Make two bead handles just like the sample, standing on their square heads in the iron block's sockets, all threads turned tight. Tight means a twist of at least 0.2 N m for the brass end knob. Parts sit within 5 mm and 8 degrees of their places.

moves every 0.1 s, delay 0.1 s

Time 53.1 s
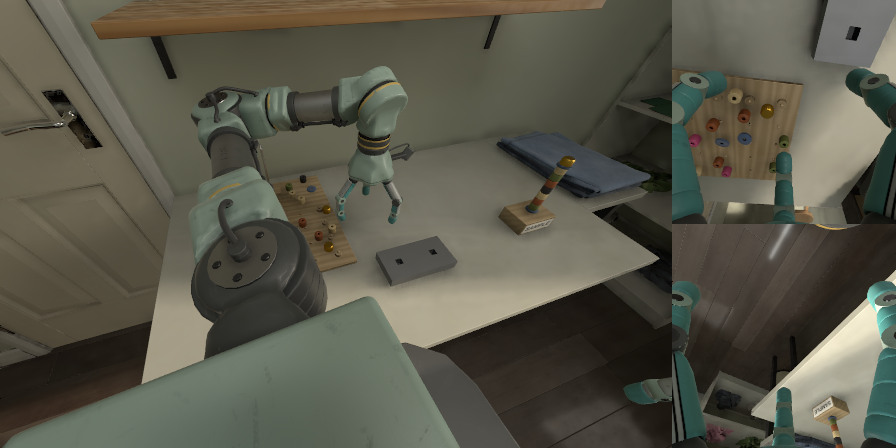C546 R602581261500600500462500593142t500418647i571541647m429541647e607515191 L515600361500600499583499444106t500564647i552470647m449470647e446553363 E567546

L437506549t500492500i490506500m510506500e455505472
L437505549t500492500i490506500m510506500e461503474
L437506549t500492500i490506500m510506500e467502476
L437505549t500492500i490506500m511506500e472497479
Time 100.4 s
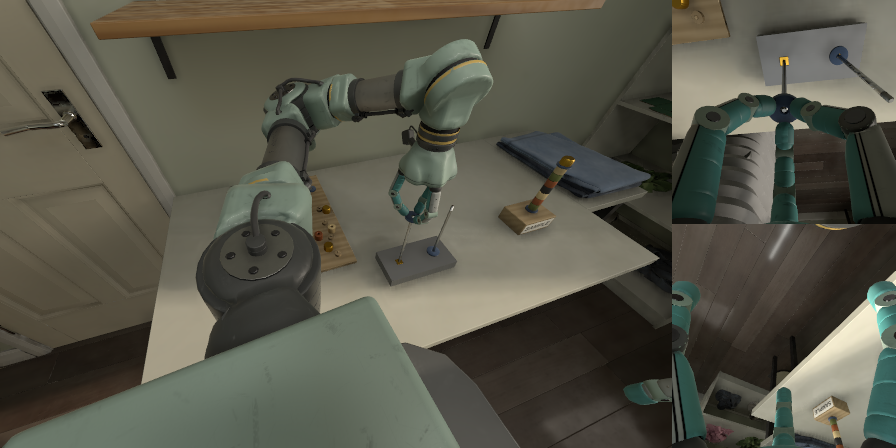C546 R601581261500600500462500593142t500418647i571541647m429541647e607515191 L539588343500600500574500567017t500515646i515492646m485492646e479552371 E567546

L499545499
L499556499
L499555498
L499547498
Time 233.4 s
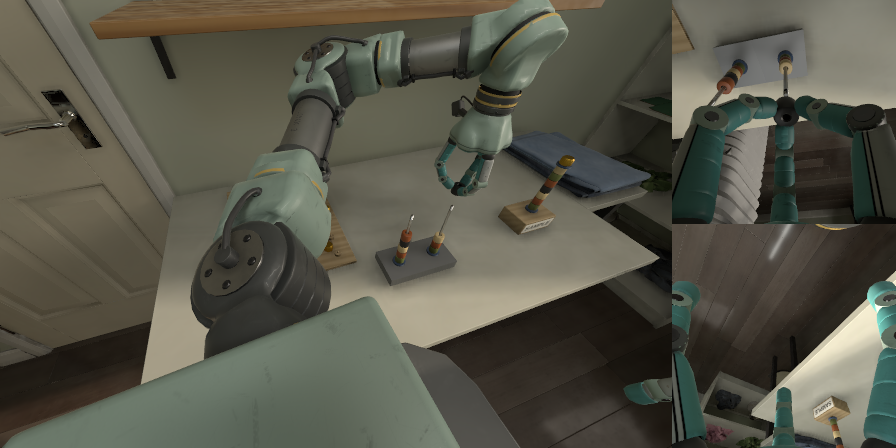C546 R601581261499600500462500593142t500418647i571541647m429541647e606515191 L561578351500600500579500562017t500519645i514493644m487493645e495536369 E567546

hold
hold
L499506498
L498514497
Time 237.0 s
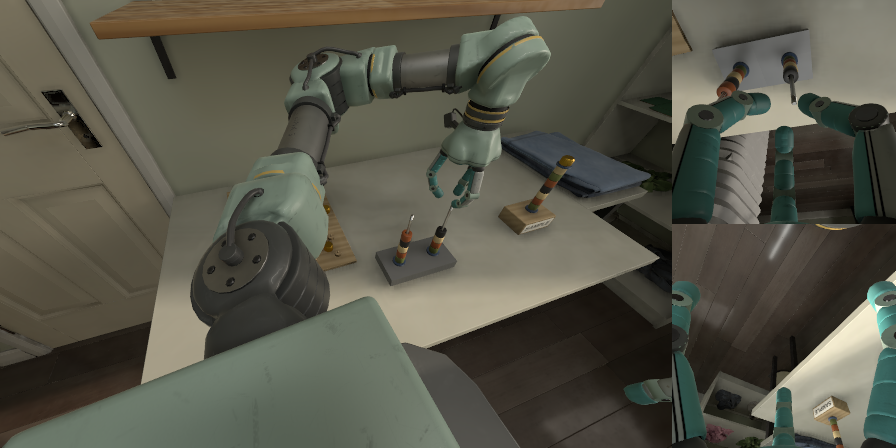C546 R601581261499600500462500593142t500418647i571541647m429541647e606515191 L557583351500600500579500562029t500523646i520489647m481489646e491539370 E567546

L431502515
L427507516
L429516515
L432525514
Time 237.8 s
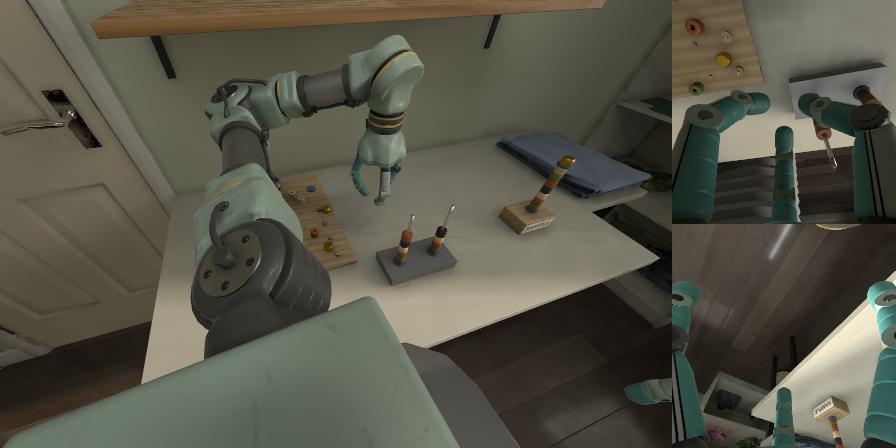C546 R602581261499600500462500593142t500418647i571541647m429541647e607515191 L519592360500600500579500562029t500523646i520489647m481489646e452552366 E567546

L441546512e440530466
L441546512
L442546512
L445546511
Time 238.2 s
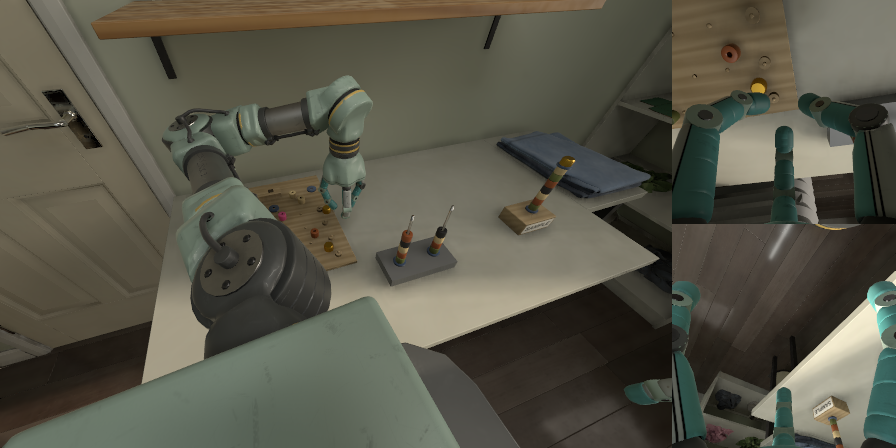C546 R602581261499600500462500593142t500418647i571541647m429541647e607515191 L502606365500600500579500562029t500523646i520489647m481489646e433561356 E567546

L454540509
L466533507
L479520504e485508485
Le494507493
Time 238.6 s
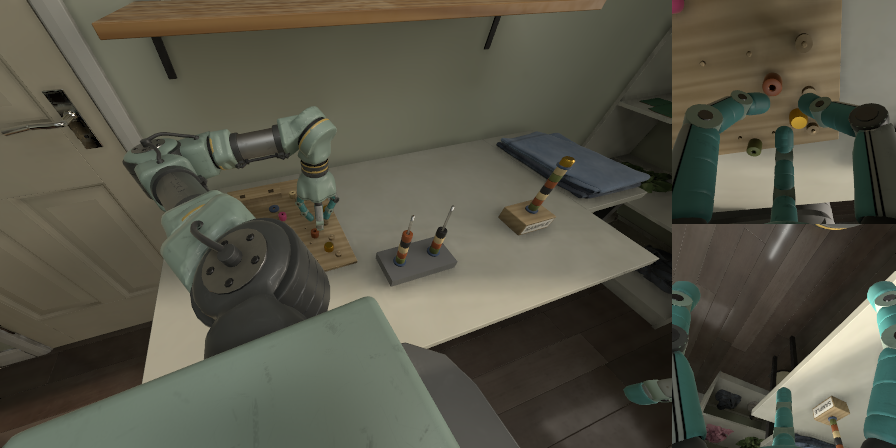C546 R602581261500600500462500593142t500418647i571541647m429541647e607515191 L487619368500600500579500562029t500523646i520489647m481489646e421566345 E567546

L496503500
hold
hold
hold
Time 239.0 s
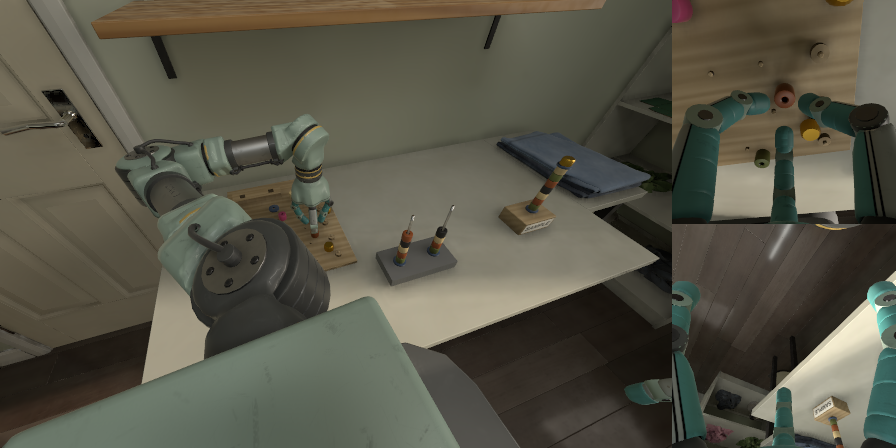C546 R602581261499600500462500593142t500418647i571541647m429541647e607515191 L484622369500600500579500562029t500523646i520489647m481489646e419567343 E567546

L500507498
L500515498
L500521498
L500521499
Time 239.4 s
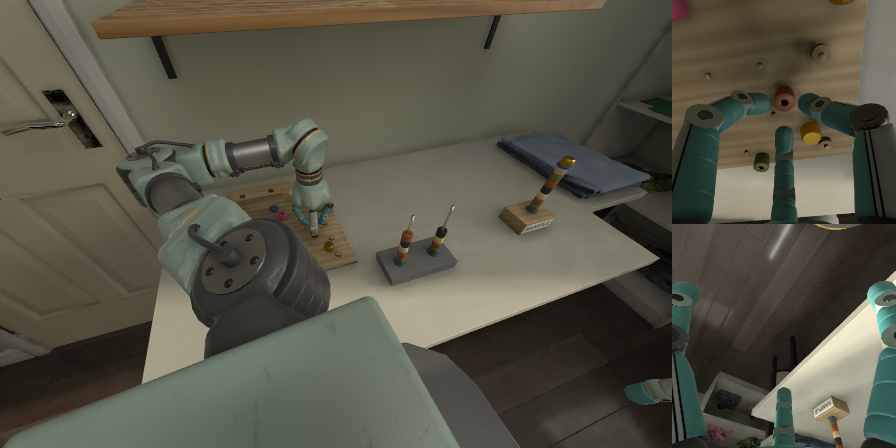C546 R602581261500600500462500593142t500418647i571541647m429541647e607515191 L484625368500600500579500561029t500523646i520489647m481489646e419568343 E567546

L500515499
hold
hold
L499500499t500496500i496502500m503501500
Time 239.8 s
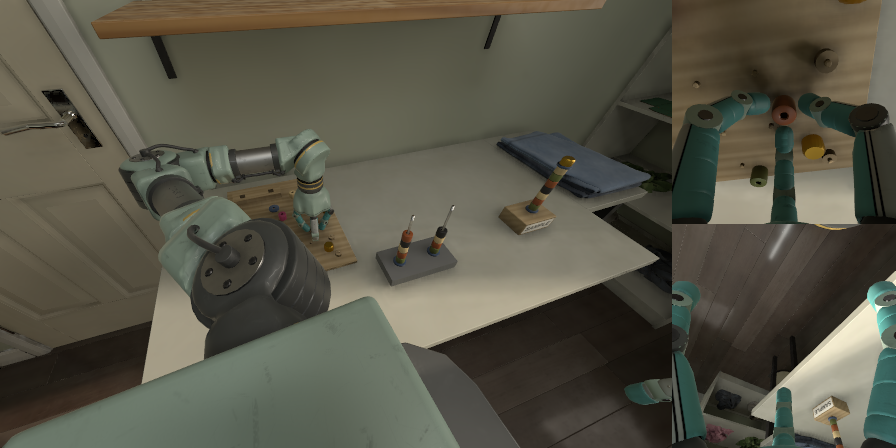C546 R602581261500600500462500593142t500418647i571541647m429541647e607515191 L484630368500600500579500562029t500523646i520489647m481489646e419569343 E567546

Lt500490500m504502500
Lt500495500i496502500
Lt500495500i495502500m504502500
Lt500499500i499501500m501500500
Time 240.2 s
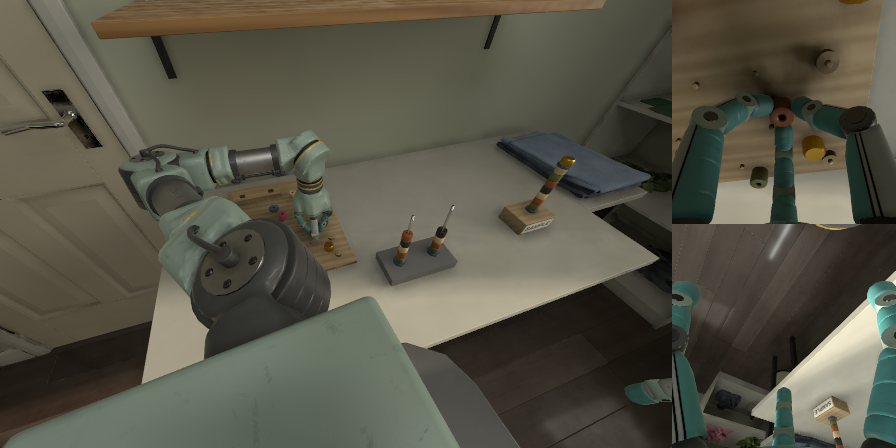C546 R602581261500600500462500593142t500418647i571541647m429541647e607515191 L484630369500600500579500562019t500516647i516491647m484491647e419569343 E567546

Lt500495498i494503497m505503497
Lt500491495i489506493m511506494
Lt500489494i486508492m513508492
L500497499t500490495m513507493
L500489499
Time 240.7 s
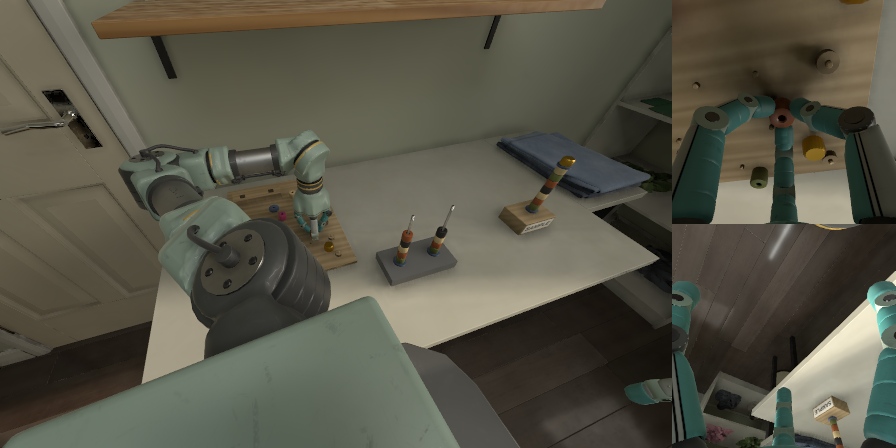C546 R602581261500600500462500593142t500418647i571541647m429541647e607515191 L484630368500600500579500562017t500514646i515491646m485491646e419569343 E567546

L501479498
L507465497e506491508
L516455495e512487515
L530449492e526486526
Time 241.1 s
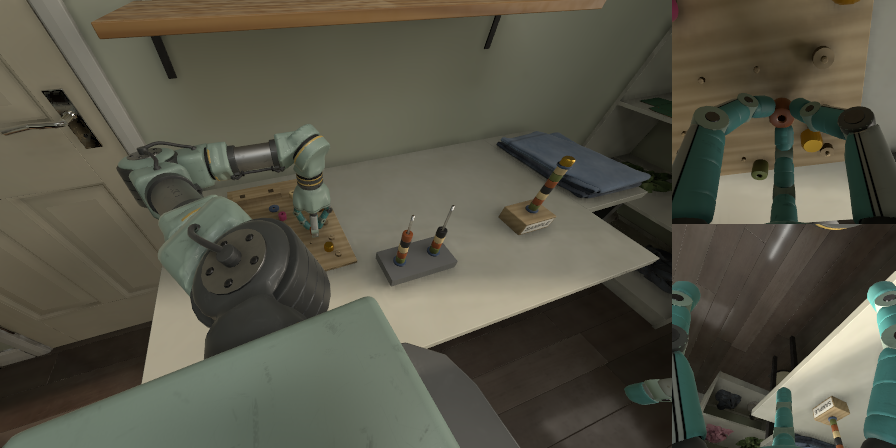C546 R602581261500600500462500593142t500418647i571541647m429541647e607515191 L485624368500600500579500562016t500514646i515491646m485491646e420567344 E567546

L543447488
L552447486
L556447485
L558448484
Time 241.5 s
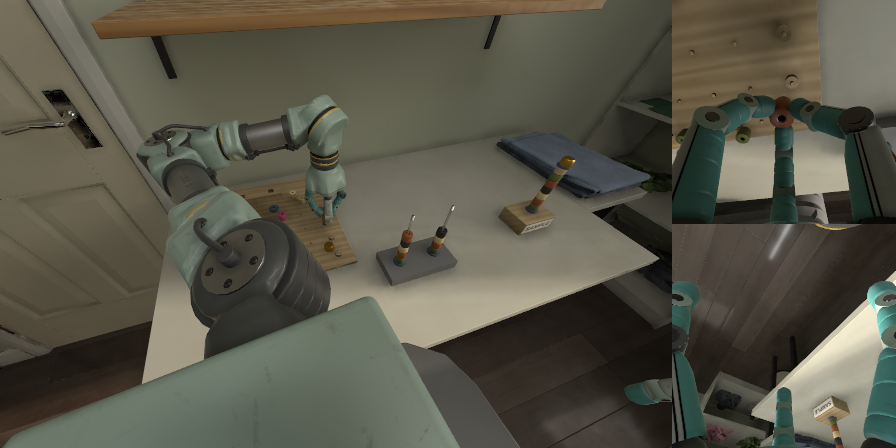C546 R602581261500600500462500593142t500418647i571541647m429541647e607515191 L496611366500600500579500562016t500514646i515491646m485491646e428563352 E567546

L558448484
L558447484
L559448485
L561452484
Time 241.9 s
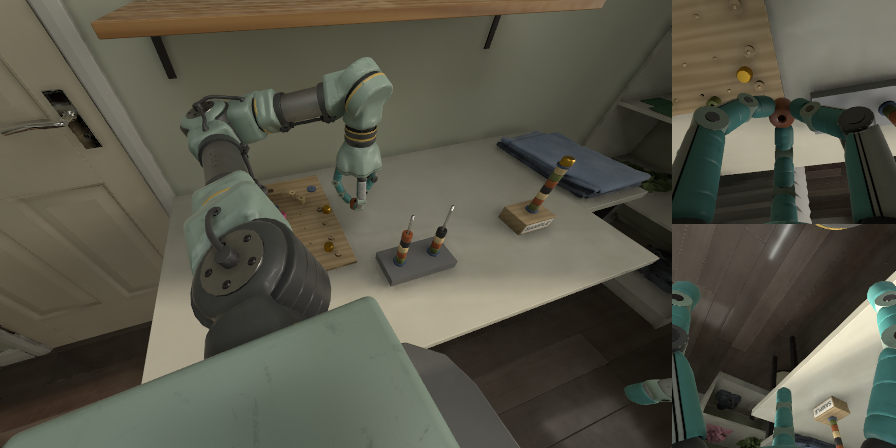C546 R602581261500600500462500593142t500418647i571541647m429541647e607515191 L513595362500600500579500562016t500514646i515491646m485491646e445555363 E567546

L564459483
L568469482e575467512
L572479481e576469507
L573486481e577473502
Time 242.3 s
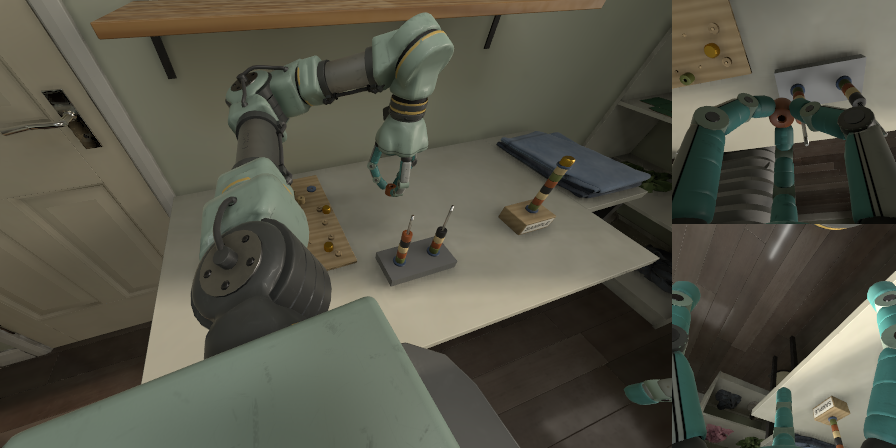C546 R602581261500600500462500593142t500418647i571541647m429541647e607515191 L532583357500600500579500562016t500514646i515491646m485491646e466545369 E567546

L572490481
L562492484
L548494487
L530496491
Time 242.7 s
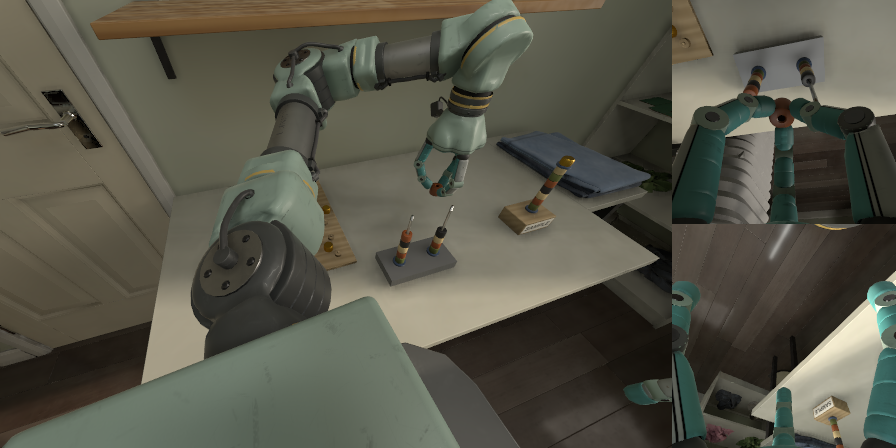C546 R601581261500600500462500593142t500418647i571541647m429541647e606515191 L553579352499600500579501561016t500514646i515491646m485491646e488538370 E567546

hold
hold
hold
hold
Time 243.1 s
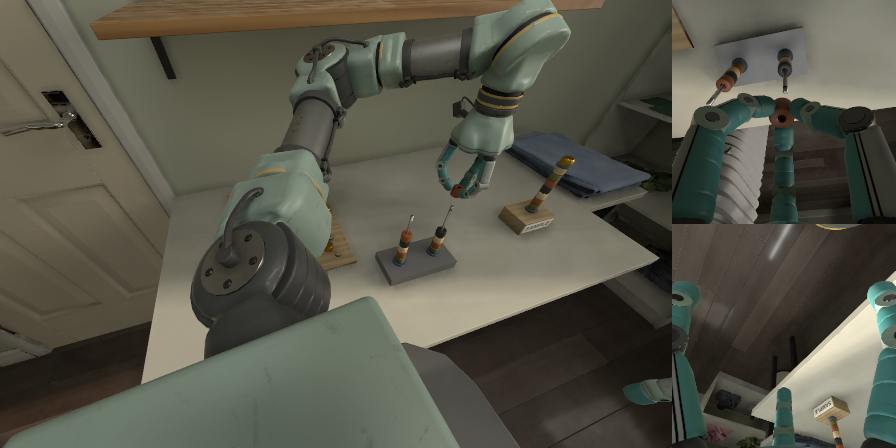C546 R601581261500600500462500593142t500418647i571541647m429541647e606515191 L561579350500600500579500562016t500514646i515491646m485491646e495536369 E567546

hold
L500506499
L501514499
L501519499
L501519499
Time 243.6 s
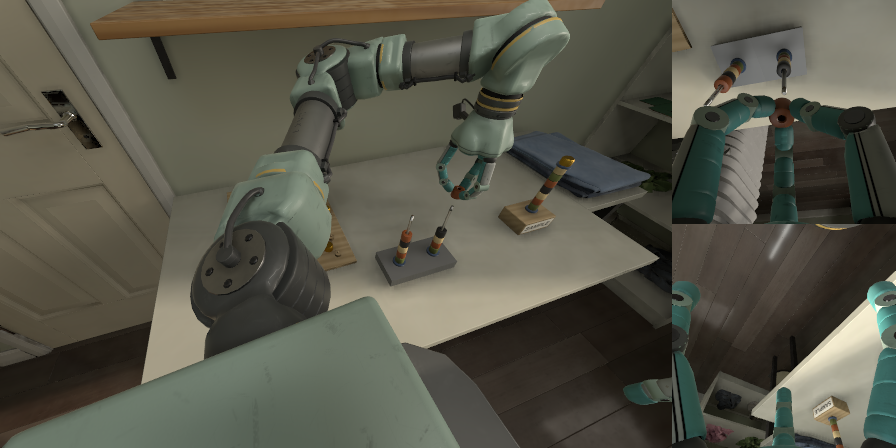C546 R601581261500600500462500593142t500418647i571541647m429541647e606515191 L561580350500600500579500562016t500514646i515491646m485491646e495537369 E567546

L500517499
L500514499
hold
hold
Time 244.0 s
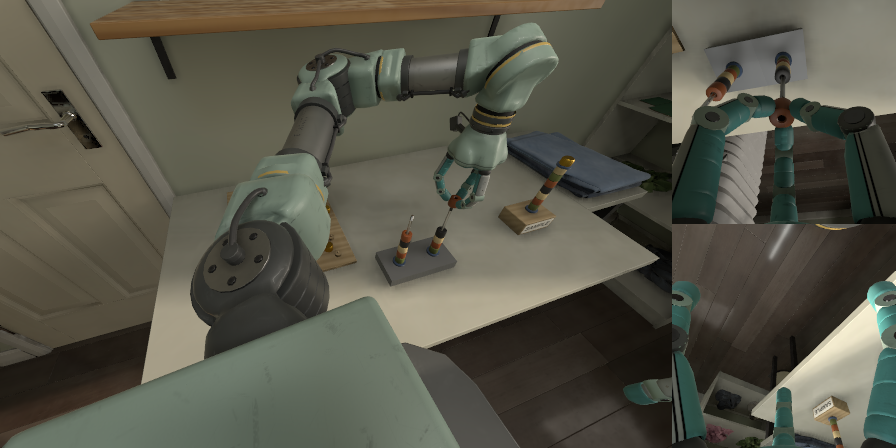C546 R601581261500600500462500593142t500418647i571541647m429541647e606515191 L562587351500600500579500562016t500514646i515491646m485491646e495541369 E567546

L499501498
hold
L499499498
hold
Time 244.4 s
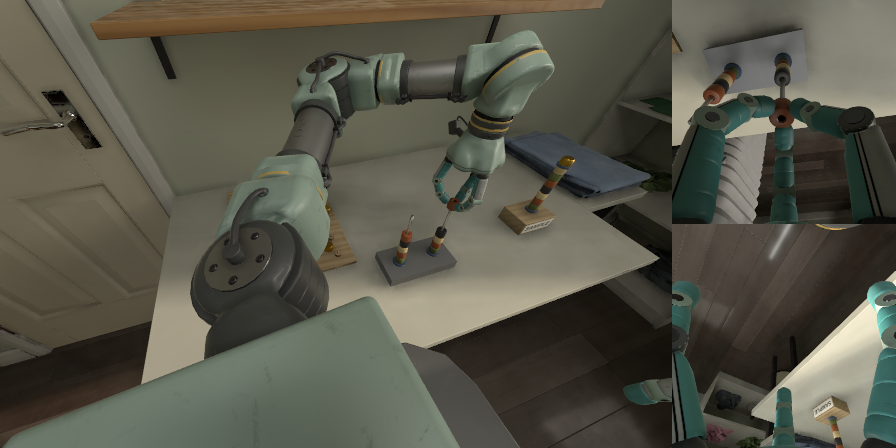C546 R601581261500600500462500593142t500418647i571541647m429541647e606515191 L562588350500600500579500562016t500514646i515491646m485491646e495541369 E567546

L500500499
L500507499
L500517499
L499531499
L499540499
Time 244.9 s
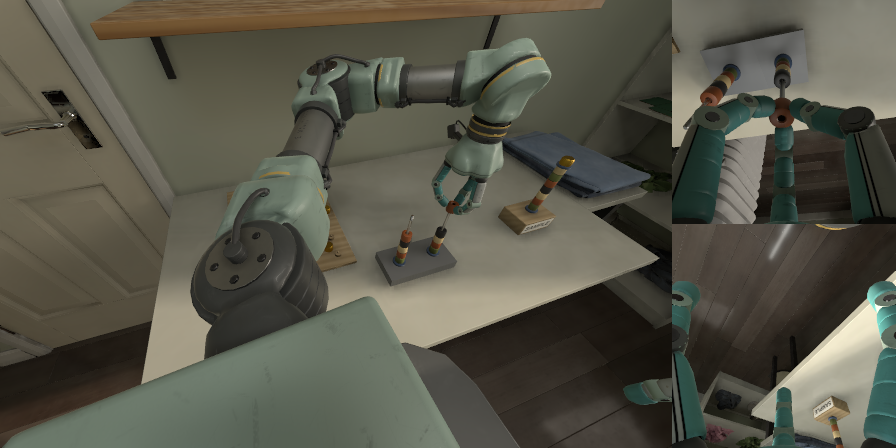C546 R601581261500600500462500593142t500418647i571541647m429541647e606515191 L562590351500600500579500562016t500514646i515491646m485491646e495542370 E567546

L499540498
L499533498t500493497i490505495m509505495
L499520498t500498499i496502499m503502499
L499510499t500501500i501500500m499500500
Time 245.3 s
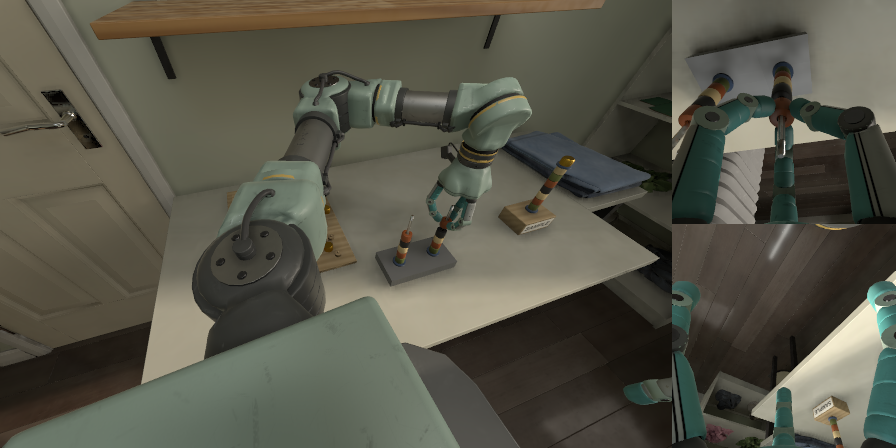C546 R601581261500600500462500593142t500418647i571541647m429541647e606515191 L562602350500600500579500562017t500514646i515491646m485491646e495548370 E567546

Lt500502500i502499500m498499500
Lt500503500i503498500m498498500
Lt500503500m497498500
Lt500504500i502499500m498499500
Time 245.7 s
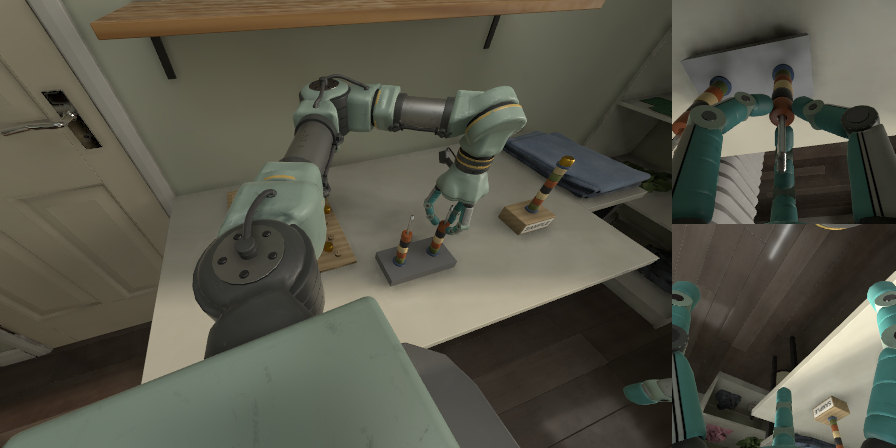C546 R601581261500600500462500593142t500418647i571541647m429541647e606515191 L562604351500600500579500562023t500517646i518490646m482490646e494549370 E567546

Lt500504500m499500500
L500497498
L499490498
L500481498t500501500m500499500
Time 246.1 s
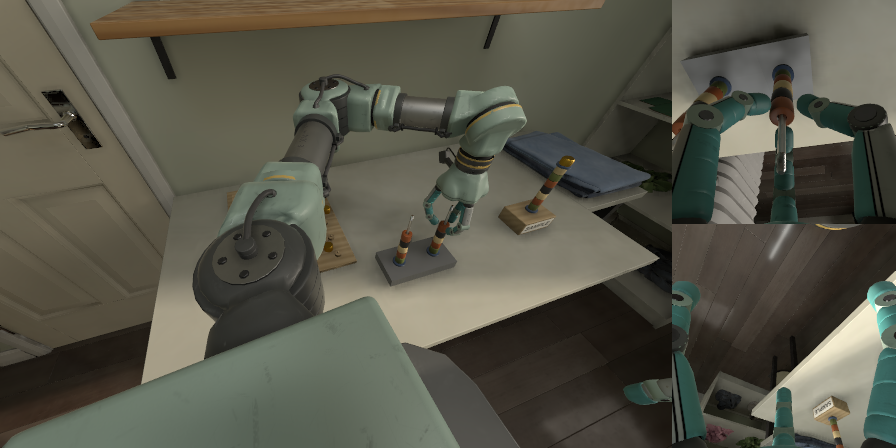C546 R601581261500600500462500593142t500418647i571541647m429541647e606515191 L562604351500600500579500562028t500522646i519489646m481489646e494549370 E567546

L499467498i500499500
L499455499
L499447499
L499446499
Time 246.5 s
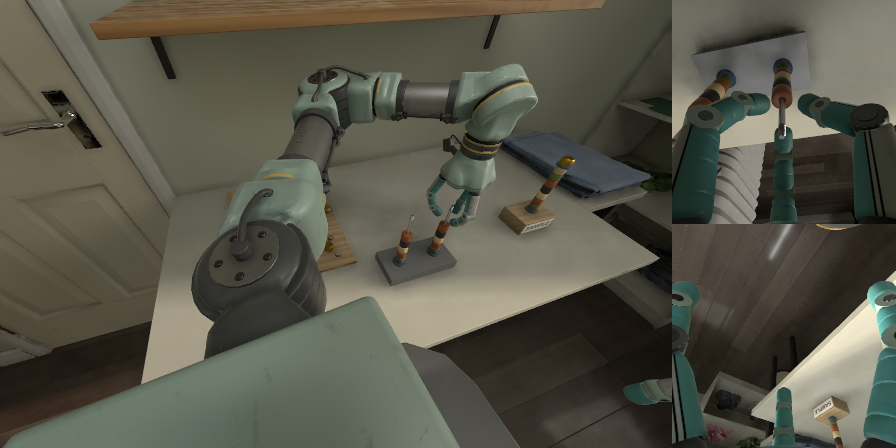C546 R601581261500600500462500593142t500418647i571541647m429541647e606515191 L562593351500600500579500562029t500522646i519488647m481488646e495544370 E567546

L499453498
L500464498
L500477498
hold
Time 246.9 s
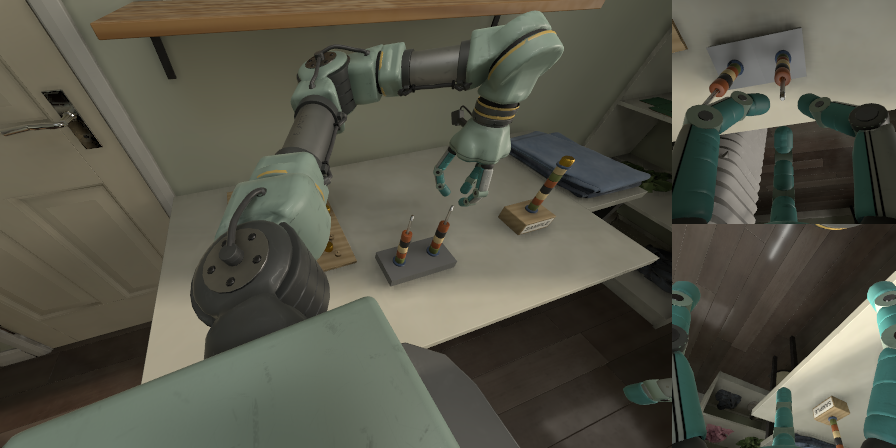C546 R601581261500600500462500593142t500418647i571541647m429541647e606515191 L562582350500600500579500562029t500522646i519488647m481488646e495539369 E567546

L499494499
hold
hold
hold
B500495500
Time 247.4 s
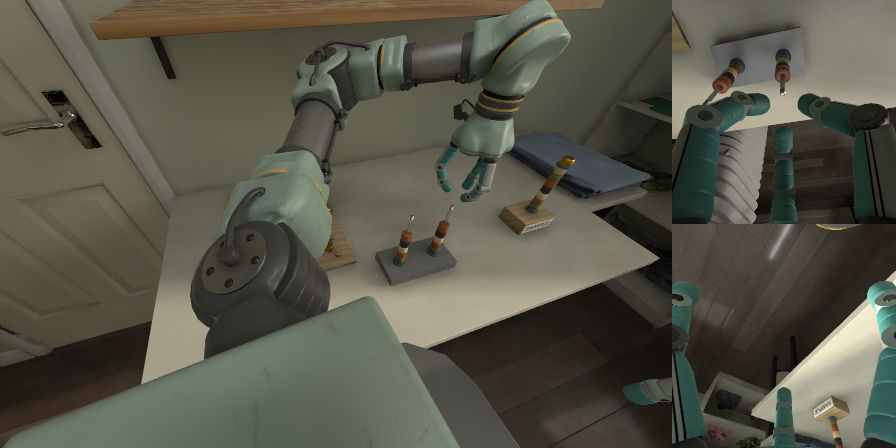C546 R601581261500600500462500593142t500418647i571541647m429541647e606515191 L562580350500600500579500562029t500522646i519488647m481488646e496537369 E567546

B500484500
B500470501
B500464502
B500470502
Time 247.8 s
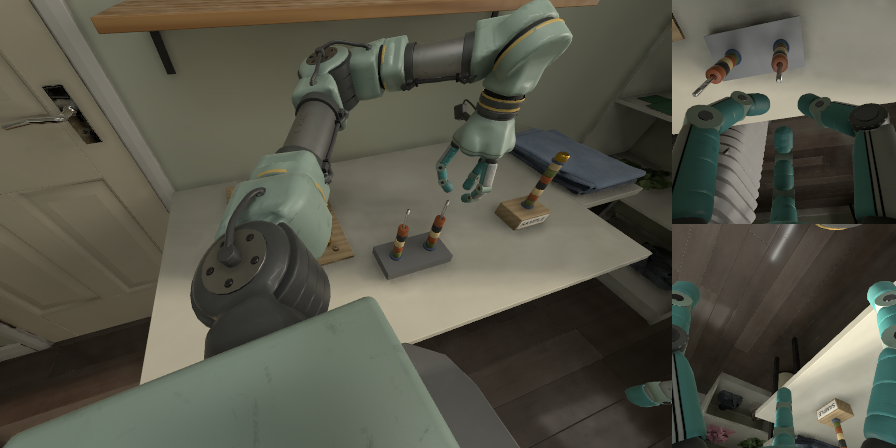C547 R602581260500600499462501593142t500418647i571541647m429541647e606515190 L562580349500600499579500562029t500522646i519488647m481488646e496537369 E567546

B500485500
hold
hold
hold
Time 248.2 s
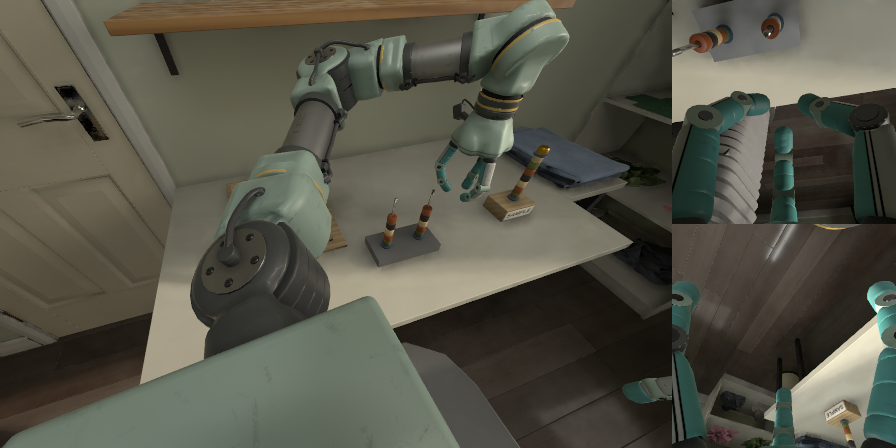C546 R601581262499600500462500593142t500418647i571541647m429541647e606515192 L561580351500600500579500562029t500522646i519488647m481488646e495537370 E567546

hold
hold
hold
hold
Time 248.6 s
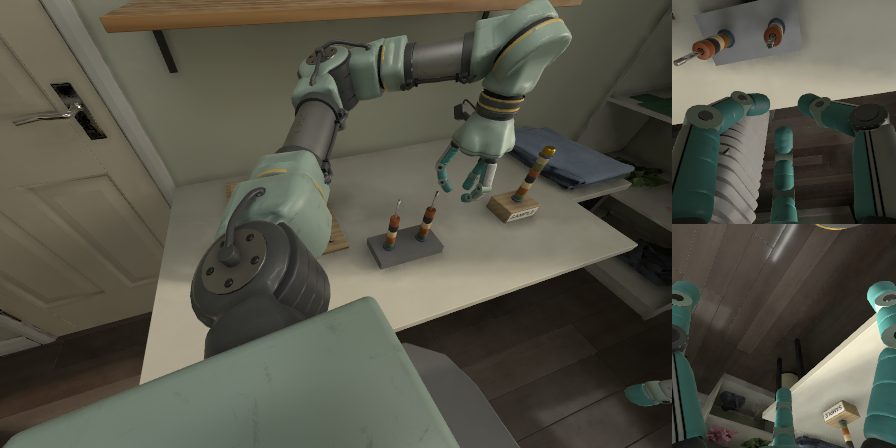C546 R601581261499600500462500593142t500418647i571541647m429541647e606515191 L562580350500600500579500562029t500522646i519488647m481488646e496537369 E567546

hold
hold
hold
hold
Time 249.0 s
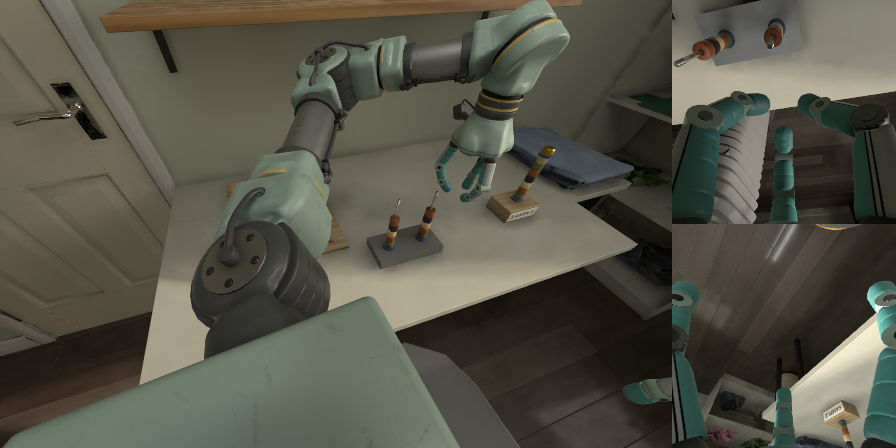C546 R601581261500600500462500593142t500418647i571541647m429541647e606515191 L562580351500600500579500562029t500522646i519488647m481488646e496537368 E567546

L498498498
L488499499500501500500
L474501500500502500500
L456503500500505500500
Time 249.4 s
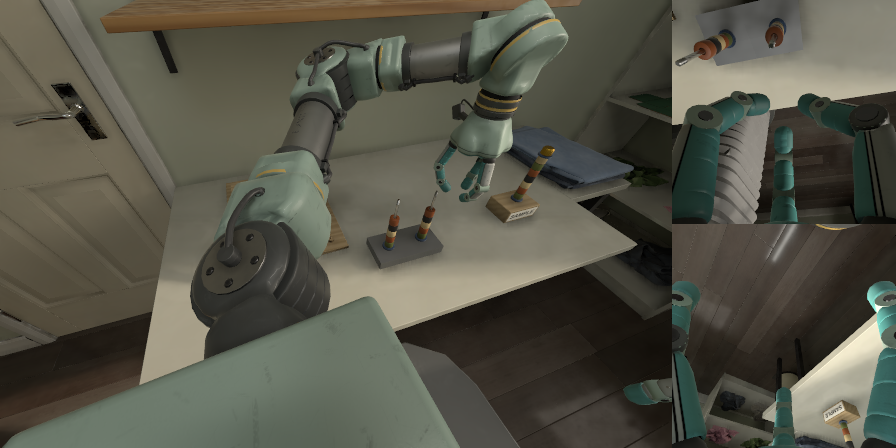C546 R601581261499600500462500593142t500418647i571541647m429541647e606515191 L559580351500600500579500561029t500522646i519488647m481488646e493538369 E567546

L441503500500507500500
L430504500500508500500
L425505500500509500500
L423505500500509500500
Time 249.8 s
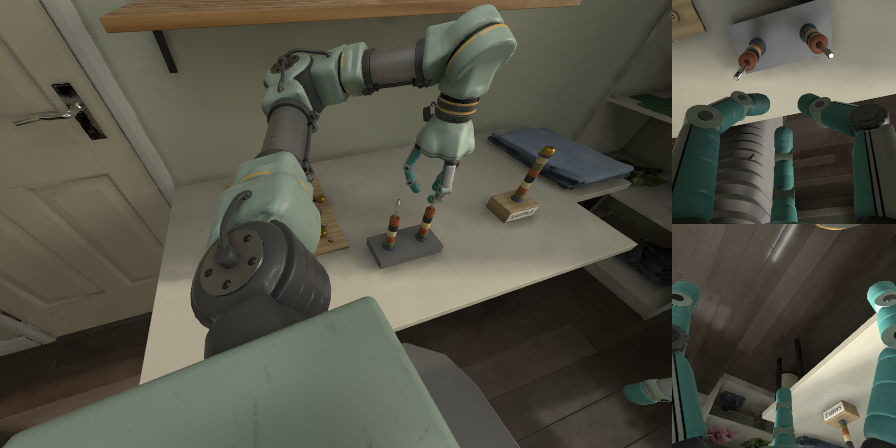C546 R601581261500600500462500593142t500418647i571541647m429541647e606515191 L544581351500600500583500556029t500522646i519488647m481488646e481540370 E567546

L424507500500510500500
L426513500500510501500
L430522500500510501500
L435532502500510501500
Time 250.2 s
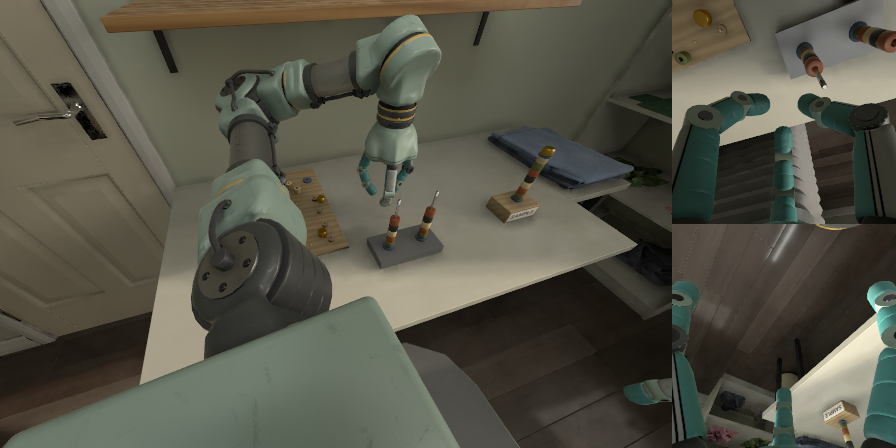C546 R602581261499600500462500593142t500418647i571541647m429541647e607515191 L521584352501600500588499547029t500522646i519488647m481488646e459547368 E567546

L439541504500511501500
L442547507500511501500e436535465
L444550508500510501500
L444550508500510500500
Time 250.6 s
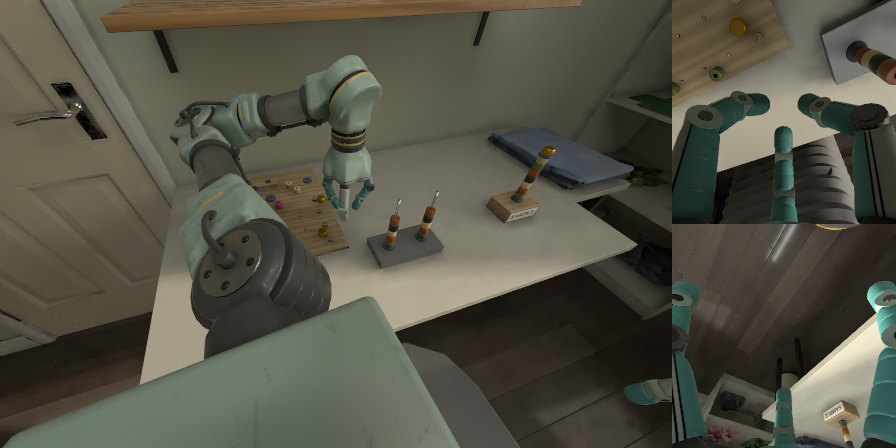C546 R602581261499600500462500593142t500418647i571541647m429541647e607515191 L503596354500600500593500537029t500522646i519488647m481488646e439557360 E567546

L444550505500509500500
L444549500500509500500
L446547495501508500500e450518445
L454540491501506500500e460516451
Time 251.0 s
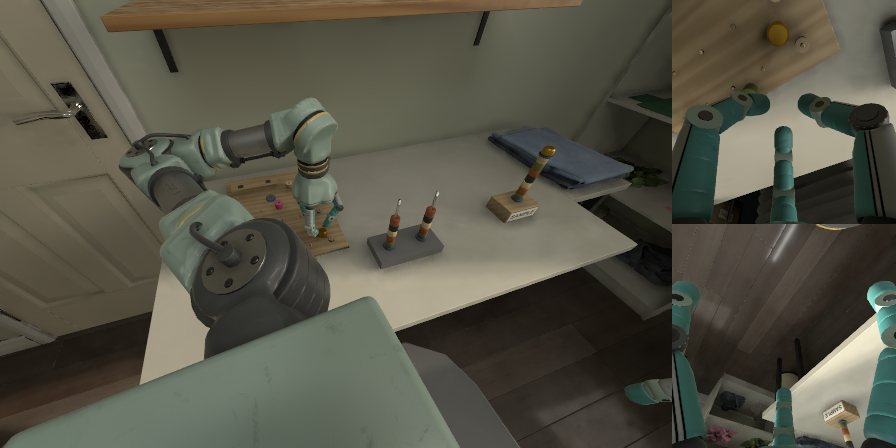C546 R602581261499600500462500593142t500418647i571541647m429541647e607515191 L486612355500600499596500528029t500522646i519488647m481488646e420565345 E567546

L465531490e471513461
L478519492e482507475
Le492503488
hold
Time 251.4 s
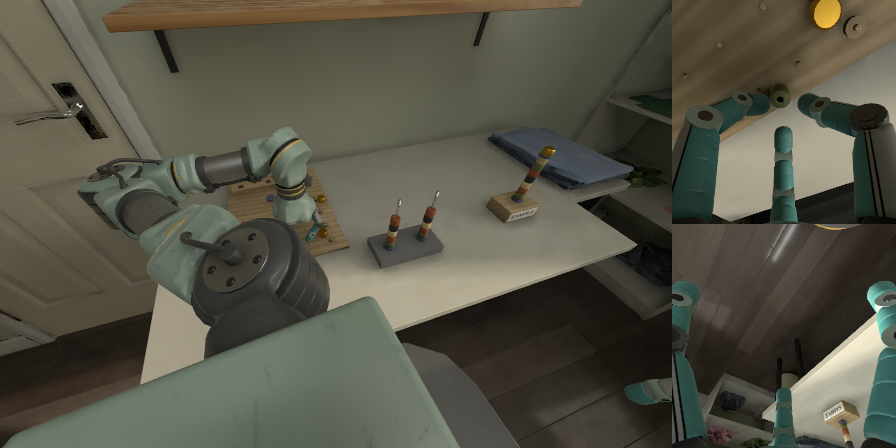C546 R602581261500600500462500593142t500418647i571541647m429541647e607515191 L476622353500600500597500524029t500522646i519488647m481488646e409570331 E567546

hold
hold
hold
L499507499
L499515499
